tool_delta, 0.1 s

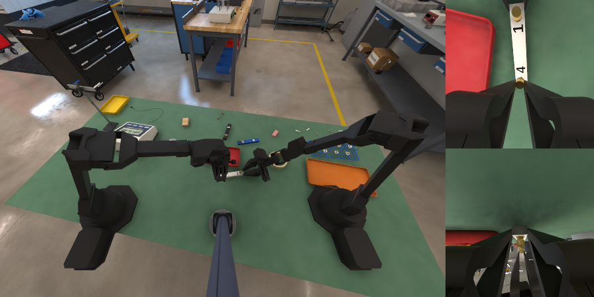R 102 641 313, -81 57 -12, 15 1 -99, 19. L -6 606 297, 2 100 6, 2 6 -100, 11. Head 0 55. Camera 1508, 0 82 57, 100 0 0

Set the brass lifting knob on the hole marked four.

R500500500500500500490 L500500504500499500490
